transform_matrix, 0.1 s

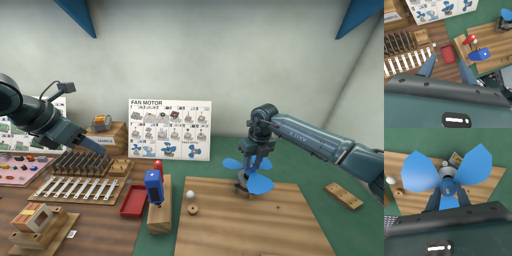R 556 -194 147, -1 -1 -100, 32 -95 0, 36. L 446 288 312, 44 -25 -86, -50 -86 0, 56. Base. Camera 119 4 586, 84 4 -54, 5 -100 0
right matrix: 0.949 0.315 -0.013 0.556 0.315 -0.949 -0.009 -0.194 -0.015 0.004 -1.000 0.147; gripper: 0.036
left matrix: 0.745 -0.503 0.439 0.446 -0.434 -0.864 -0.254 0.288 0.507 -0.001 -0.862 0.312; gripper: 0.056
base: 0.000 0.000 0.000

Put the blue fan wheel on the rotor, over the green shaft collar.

right matrix: 0.949 0.315 -0.012 0.556 0.315 -0.949 -0.008 -0.194 -0.014 0.004 -1.000 0.145; gripper: 0.031
